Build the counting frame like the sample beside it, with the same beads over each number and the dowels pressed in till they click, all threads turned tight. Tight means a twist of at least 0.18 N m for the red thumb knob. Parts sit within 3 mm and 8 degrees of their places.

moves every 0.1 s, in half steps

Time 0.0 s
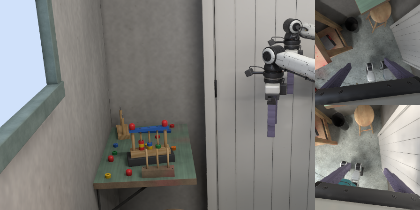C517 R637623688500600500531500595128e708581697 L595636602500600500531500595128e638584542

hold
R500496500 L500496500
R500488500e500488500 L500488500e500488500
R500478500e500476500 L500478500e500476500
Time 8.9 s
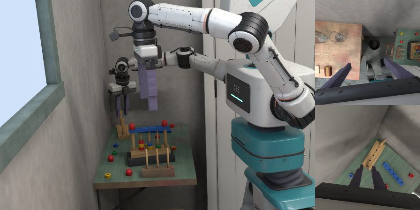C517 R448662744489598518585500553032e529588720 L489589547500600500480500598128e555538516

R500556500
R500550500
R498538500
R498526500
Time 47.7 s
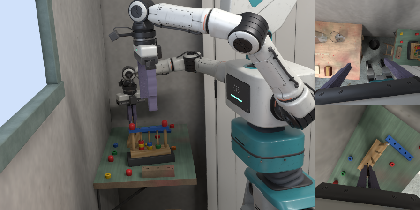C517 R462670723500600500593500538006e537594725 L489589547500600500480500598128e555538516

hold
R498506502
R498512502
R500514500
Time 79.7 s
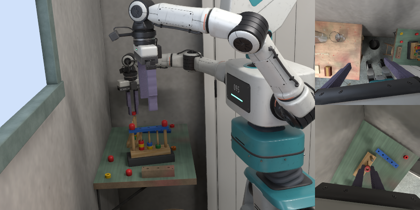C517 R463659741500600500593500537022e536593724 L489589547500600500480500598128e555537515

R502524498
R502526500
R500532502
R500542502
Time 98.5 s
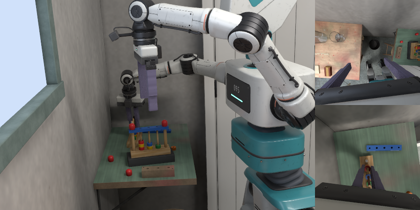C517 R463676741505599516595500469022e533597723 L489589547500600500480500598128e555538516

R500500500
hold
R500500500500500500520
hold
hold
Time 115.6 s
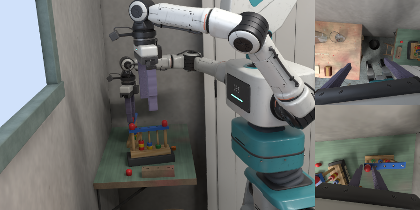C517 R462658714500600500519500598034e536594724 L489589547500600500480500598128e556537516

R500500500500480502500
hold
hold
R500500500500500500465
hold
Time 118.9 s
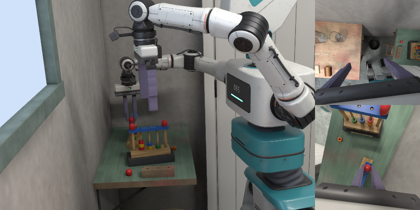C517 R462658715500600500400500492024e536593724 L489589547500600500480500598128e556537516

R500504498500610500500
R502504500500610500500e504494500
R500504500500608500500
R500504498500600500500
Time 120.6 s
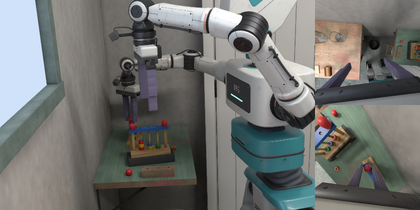C517 R462658714501600500420501561035e536593724 L489589547500600500480500598128e556537516

R500498500500394502500
R500498500500390502500e502494500
R500500500500390500500
R500498500500390500500
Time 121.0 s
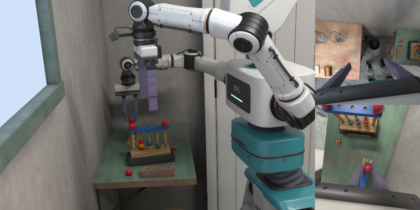C517 R462658714500600500400500492035e536593724 L489589547500600500479500598128e555538516

R500500500500390500500
R500500500500390500500
R500500500500390500500
R500500500500390500500
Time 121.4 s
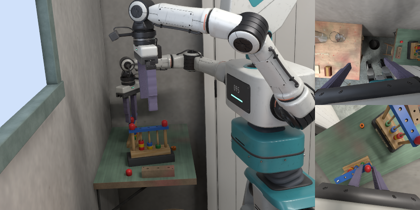C517 R462658714501600500449500414035e536593724 L489589547500600500480500598128e556538516

R500500500500390500500
R500500500500392500500e504496500
R500500500500392500500
R500500500500390500500
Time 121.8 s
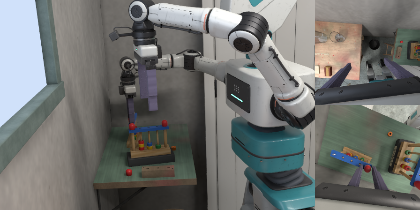C517 R462658714501600500530500405035e536593724 L489589547500600500480500598128e556537516

R500500500500390500500
R500500500500390500500
R500500500500390500500
R500500500500390500500e502496500
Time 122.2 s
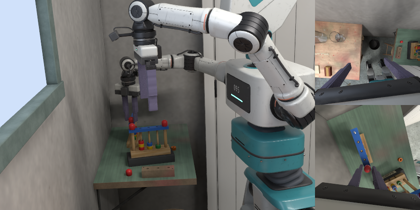C517 R462658714500600500591500459035e536594725 L489589547500600500480500598128e556537516

R500500500500390500500
R498500500500390500500
R500500500500390498500
R500500500500390498500
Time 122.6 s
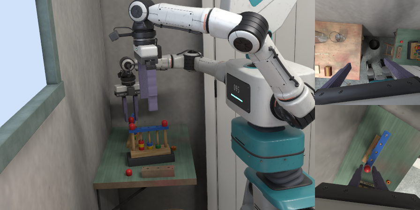C517 R462658714500600500595500532035e536593724 L489589547500600500480500598128e556537516

R500500500500390500500
R500500500500390500500e504496500
R500500500500396500500
R500500500500406500500
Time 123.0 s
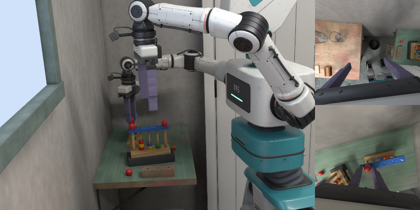C517 R462658714500600500532500595035e536593725 L489589547500600500480500598128e556537516

R502502500500430500500
R500500500500468500500
hold
hold
R500500500500500500465
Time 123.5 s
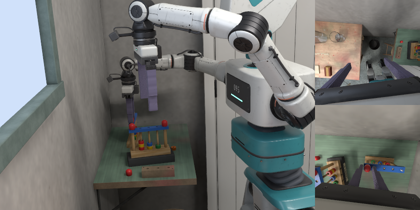C517 R462658714500600500510500600035e536593725 L489589547500600500480500598128e556537516

hold
hold
hold
hold
hold
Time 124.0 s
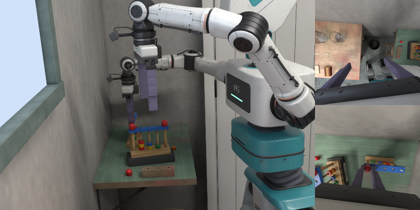C517 R462658714500600500510500600024e536593725 L489589547500600500480500598128e556537516

R500500500500506500500
R500502500500532500500
R500502500500560500500
R500504500500584500500
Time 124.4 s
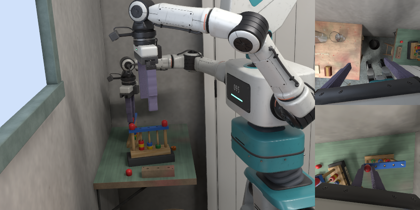C517 R462658714500600500534500594024e536594725 L489589547500600500480500598128e556537516

R500504500500602500500e500492498
R500504500500608500500
R500504502500610500500
R500504502500610500500
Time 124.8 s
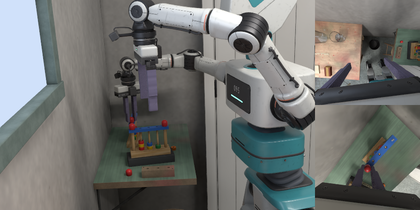C517 R462658714500600500591500541024e536593724 L489589546500600500479500598128e556538516

R500504502500610500500
R500504502500610500500
R502504502500610500500
R502504502500610500500
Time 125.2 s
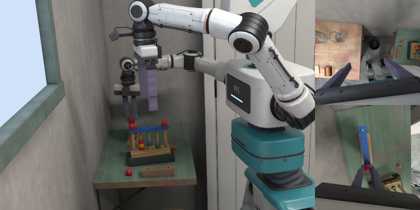C517 R461658714500600500591500459024e536593724 L489589547500600500480500598128e556538516

R502504502500610500500
R502504502500610500500e500494500
R502504502500610500500
R502504500500610500500
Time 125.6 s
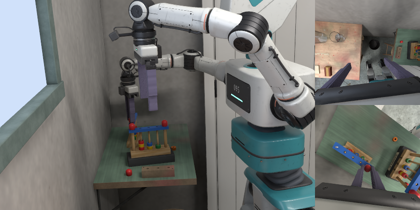C517 R461658714500600500540500408024e536593724 L489589547500600500480500598128e556537516

R502504500500610500500
R502504500500610500500
R502504500500610498500
R500504500500610498500
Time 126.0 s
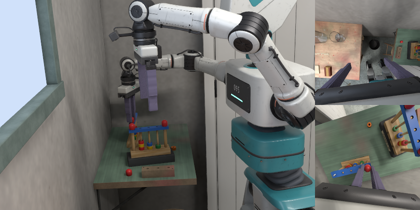C517 R462658715500600500448500414024e536593724 L489589547500600500480500598128e556537516

R500504500500610500500e502496500
R502504500500610500500
R502504498500610500500
R500504498500610500500
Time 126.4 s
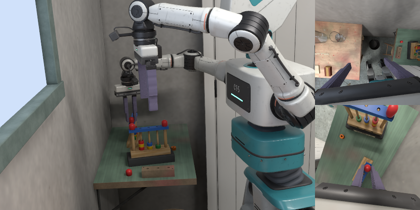C517 R462658715500600500402500482024e536593725 L489589547500600500480500598128e556537515

R500504498500610500500
R500504500500610500500
R500504500500608500500e498494498
R500504500500600500500
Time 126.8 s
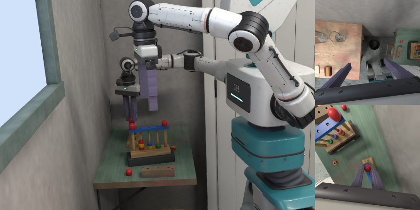C517 R462658715500600500421500561024e536593724 L489589547500600500479500598128e555537516

R500504500500586500500
R500504500500550500500
R500504500500516500500
hold
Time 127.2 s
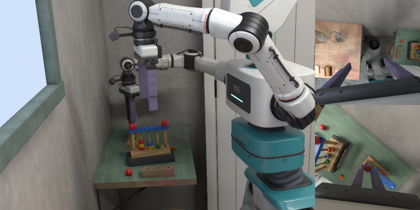C517 R462658714500600500452500588024e536593724 L489589547500600500480500598128e556538516

hold
R500504500500500500511
hold
hold
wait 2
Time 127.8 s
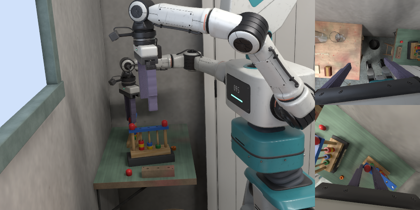C517 R462659715500600500452500588035e536593724 L489589547500600500480500598128e556538516

hold
R500498500500482500500
R500498500500454500500
R500500500500426500500
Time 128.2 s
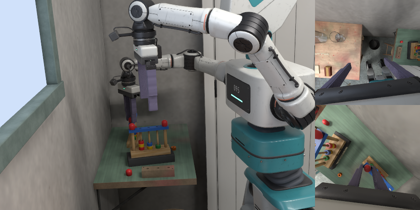C517 R462658715500600500438500579035e536593724 L489589547500600500480500598128e556538516

R500500500500404500500
R500498500500394500500
R500500500500392500500
R500500500500390500500e502496500
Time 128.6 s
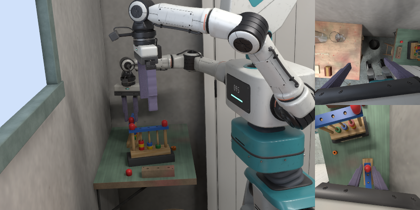C517 R462658714500600500401500513035e536593724 L489589547500600500480500598128e556538516

R500500500500390500500
R498498500500390500500
R500500500500390500500
R500500500500390500500
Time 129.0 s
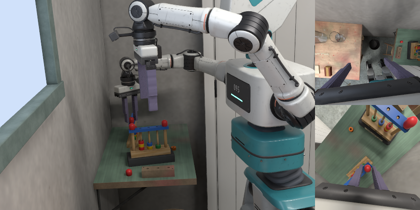C517 R462658714500600500425500434035e536593724 L489589547500600500480500598128e556537516

R500500500500390500500
R500498500500390500500e504496500
R500500500500390500500
R498500500500390500500
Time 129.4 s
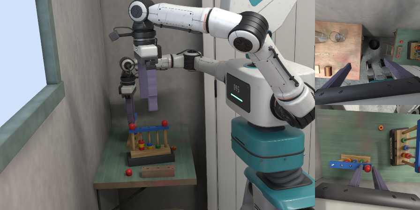C517 R462658714500600500500500400035e536593724 L489589547500600500480500598128e556537516

R500500500500392500500
R500500500500392500500
R500500500500390500500
R500500500500390500500e502496500
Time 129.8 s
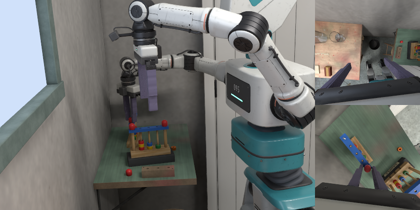C517 R462658714500600501574501433035e536594725 L489589547500600500480500598128e556537516

R500500500500390500500
R500500500500390498500
R502502500500390498500
R500500500500390500500
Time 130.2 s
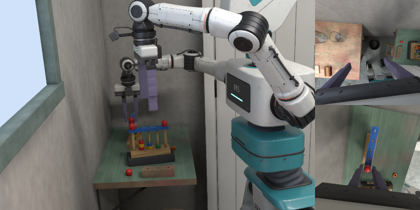C517 R462658714500600500600500501035e536593725 L489589547500600500480500598128e556537515

R500500500500390500500
R500500500500390500500e498494498
R500500500500390500500
R500498500500396500500
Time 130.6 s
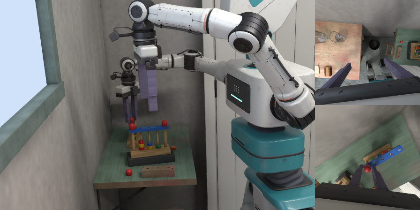C517 R462658714499600500557500582035e536593725 L489589547500600500479500598128e555538516

R500500500500406498500
R500500500500430500500
R500500500500468500500
hold
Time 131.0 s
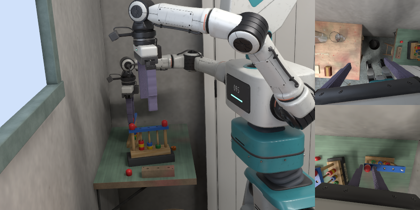C517 R462658714500600500510500599035e536593725 L489589547500600500480500598128e556538516

hold
R500500500500500500465
hold
hold
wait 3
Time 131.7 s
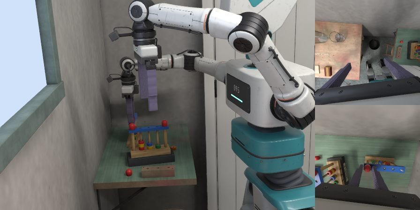C517 R462658714500600500510500599027e536593725 L489589547500600500480500598128e556538516

hold
hold
R500500500500506500500
R500502500500530500500
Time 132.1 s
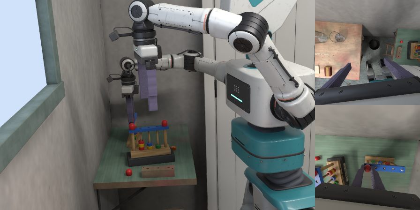C517 R462658714500600500512500599024e536593725 L489589547500600500480500598128e556538516

R500504500500560500500
R500504500500586500500
R500504500500602500500
R500504502500608500500e502496500
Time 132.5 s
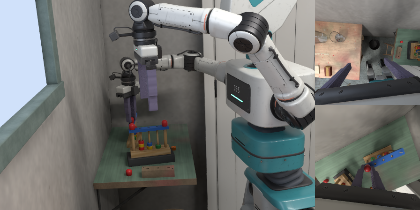C517 R462658714500600500567500575024e536594725 L489589547500600500480500598128e556538516

R500504502500610500500
R500504502500610500500
R500504502500610500500
R500504502500610500500
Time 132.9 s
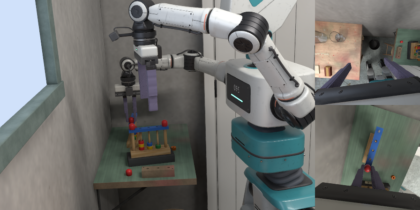C517 R461658714500600500600500500024e536593724 L489589547500600500480500598128e556537516

R502504502500610500500
R502504502500610500500e502494500
R502504502500610500500
R502504502500610500500
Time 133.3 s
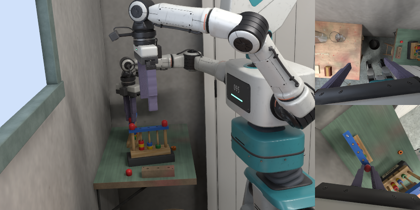C517 R461658714500600500574500433024e536593724 L489589547500600500480500598128e556537516

R502504502500610500500
R502504500500610500500
R502504500500610498500
R502504500500610498500
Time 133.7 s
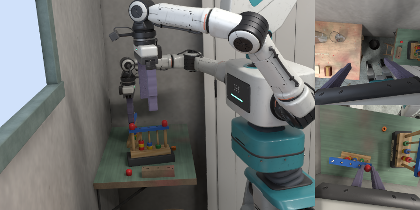C517 R461658714500600500488500401024e536593724 L489589547500600500480500598128e556537516

R502504500500610500500e502498500
R502504500500610500500
R502504500500610500500
R500504498500610498500
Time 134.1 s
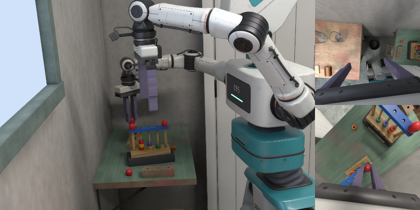C517 R462658715500600500418500443024e536593725 L489589547500600500480500598128e556538516

R500504498500610500500
R502504498500610500500e502494500
R500504500498610500500
R500504498500610500500
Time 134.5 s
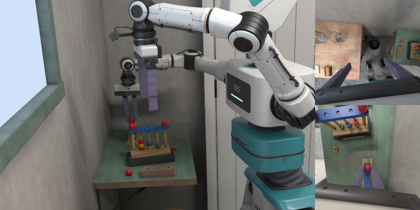C517 R462658715500600500403500524024e536593724 L489589547500600500480500598128e556537516

R500504498500608500500
R500504500500600500500
R500504500500586500500
R500504500500552500500
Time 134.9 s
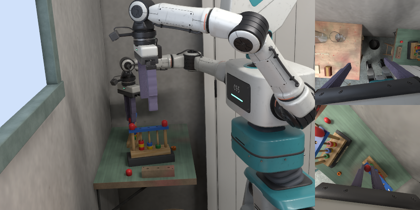C517 R462658714500600500440500580024e536593724 L489589547500600500480500598128e556537516

hold
hold
hold
R500504500500500500510
hold
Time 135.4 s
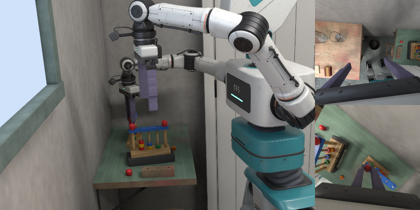C517 R462658714500600500453500588024e536593724 L489589547500600500480500598128e556537516

hold
hold
hold
hold
R500500500500482500500
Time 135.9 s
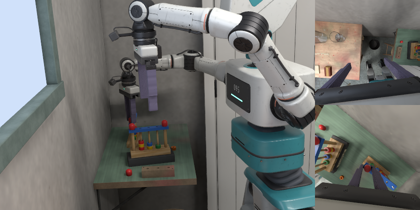C517 R462659714500600500453500588034e536593725 L489589547500600500480500598128e556537516

R500500500500454500500
R500500500500426500500
R500498500500404500500e498494498
R500498500500394500500
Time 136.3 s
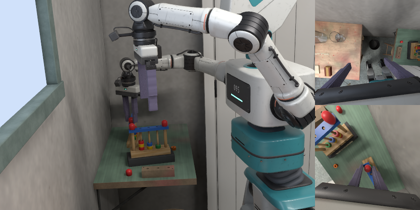C517 R462659715500600500415500552034e536593724 L489589547500600500479500598128e555538516

R498498500500390500500
R500500500500390500500
R500500500500390500500
R500500500500390500500
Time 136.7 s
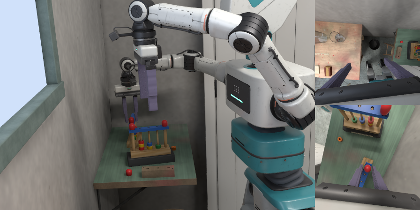C517 R462658715500600500404500471034e536593724 L489589547500600500480500598128e556538516

R500500500500390500500
R500498500500390500500e502494500
R500498500500390500500
R498500500500390500500
